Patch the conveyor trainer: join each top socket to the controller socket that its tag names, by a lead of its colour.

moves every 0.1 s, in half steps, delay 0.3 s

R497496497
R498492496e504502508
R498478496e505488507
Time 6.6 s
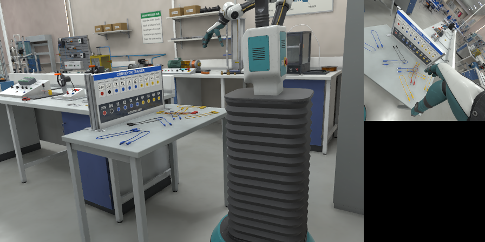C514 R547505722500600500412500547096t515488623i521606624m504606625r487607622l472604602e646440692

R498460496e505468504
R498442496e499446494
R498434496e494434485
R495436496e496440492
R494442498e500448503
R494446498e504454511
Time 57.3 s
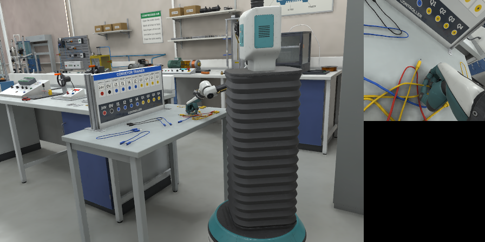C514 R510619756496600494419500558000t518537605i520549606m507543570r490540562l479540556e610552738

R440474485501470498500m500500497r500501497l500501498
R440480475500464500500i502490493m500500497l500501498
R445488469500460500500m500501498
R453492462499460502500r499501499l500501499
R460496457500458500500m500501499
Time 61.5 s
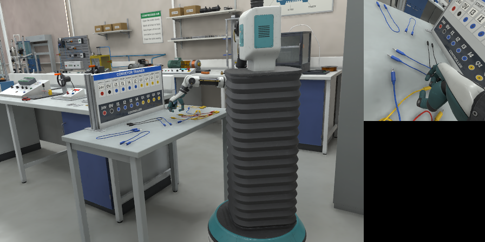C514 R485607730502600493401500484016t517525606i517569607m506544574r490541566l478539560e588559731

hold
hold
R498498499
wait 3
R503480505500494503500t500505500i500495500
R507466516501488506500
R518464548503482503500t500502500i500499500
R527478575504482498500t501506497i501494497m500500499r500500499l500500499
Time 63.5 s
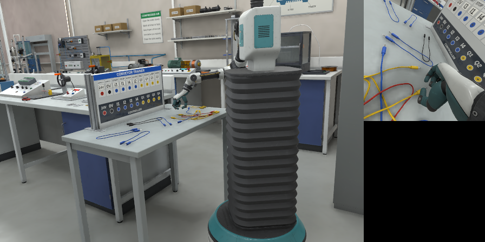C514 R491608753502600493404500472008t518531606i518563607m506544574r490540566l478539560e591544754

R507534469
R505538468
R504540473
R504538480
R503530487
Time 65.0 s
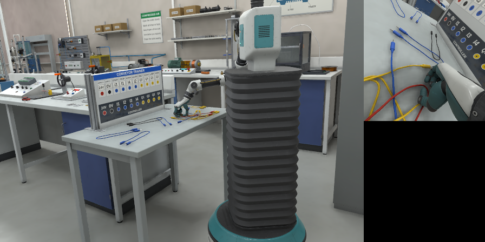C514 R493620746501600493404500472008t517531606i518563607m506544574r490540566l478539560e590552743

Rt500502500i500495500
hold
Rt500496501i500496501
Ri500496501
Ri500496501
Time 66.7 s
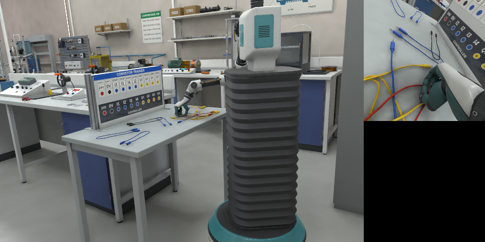C514 R493620746502600493404500472000t518537605i519551607m506544568r491540561l480539555e590552743

R491434498r499501498
R495436493501500498500t501512494i502490493m500501498
R500436490l500501499
R504436485501498496500m500501499r500501499
R507438482l500501499
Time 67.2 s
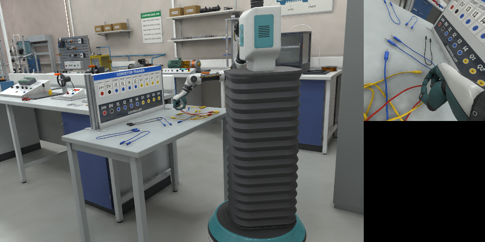C514 R490607747501600494404499473000t518537606i520550607m506544564r490540557l479540552e591547749

R508438478501498496500r500502499
R510440475502498494500
R511440473502498494500
R513444472501498493500
R515444471501498493500
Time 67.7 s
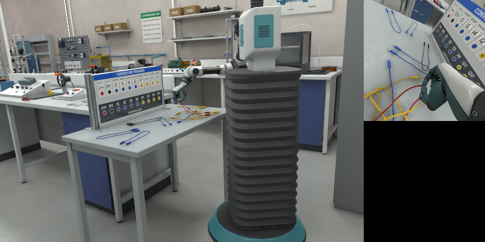C514 R491593744504600495404502472000t518537607i520550608m506545563r490542556l478541551e592541757

R517446470502500491500
R517448470503500493500
R515454471505500494500
R512466479504500495500
hold
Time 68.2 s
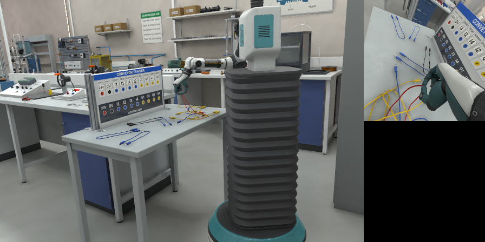C514 R495580738509599497405508471000t518538607i520550608m506545563r490543556l478541551e592533763

hold
R500498497
hold
hold
hold
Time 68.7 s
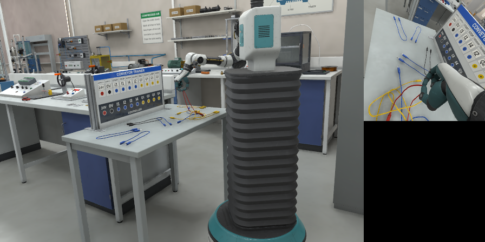C514 R497575735512599499405511472000t518538607i520550608m506545563r490543556l478541551e592531765

hold
hold
hold
R498494496
R501482493502496494500
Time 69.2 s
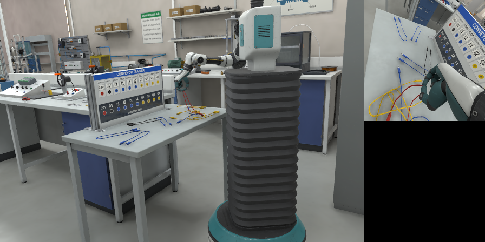C514 R498575735512599498405511471000t518538607i520550608m506545563r490543556l478541551e592530765

R504464488502494488500
R508450483503490484500
R509442479503488484500i502489493
R508438478501486486500
R507438475500486487500
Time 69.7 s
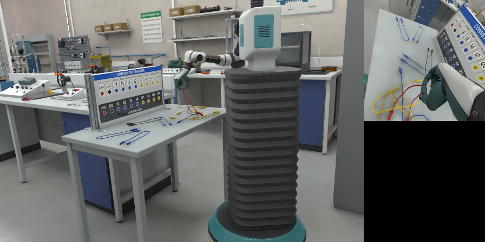C514 R498571734516599500406515469000t518538607i520550608m506545563r490543556l478541551e590530765

R504438473498486490500t501512493
R502440468496484492500
R501440467495484493500
R499442466493482497500
R497448469494484498500
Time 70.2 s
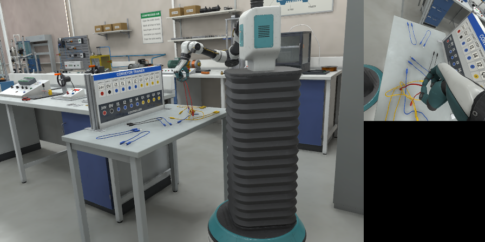C514 R501557729526597502412525459000t518537607i519550608m506545563r490543556l478541551e581527767

R499456473494486501500
R498472480496492499500
hold
hold
hold
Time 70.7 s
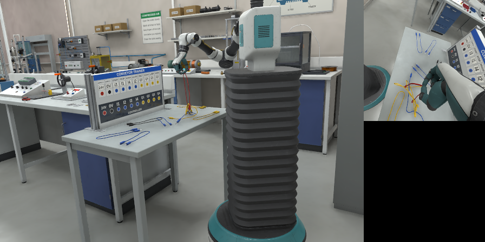C514 R501545722528596501419524447000t518537607i519550608m506545563r490543556l478541551e572529764

R500496497
hold
hold
hold
hold
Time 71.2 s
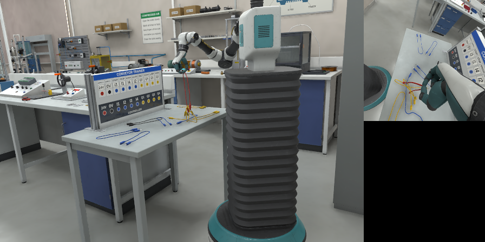C514 R501545722528596501419524446000t518537607i519550608m506545563r490543556l478541551e571529764

hold
hold
hold
hold
hold
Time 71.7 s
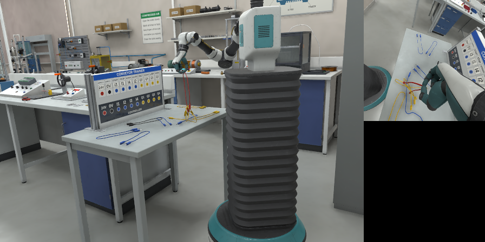C514 R501545722528596501419524446000t518537607i519550608m506545563r490543556l478541551e571528764

hold
hold
R494526495
R488554496
R485572493
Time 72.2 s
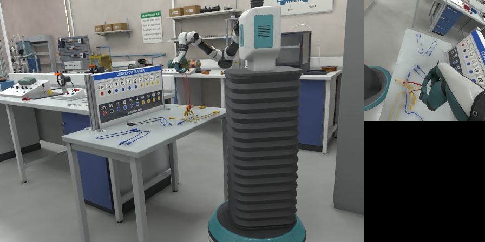C514 R501545722528596501419524446000t518537607i519550608m506545563r490543556l478541551e571528764

R485558493
R487494494
R488430496
R488406496
R491434495
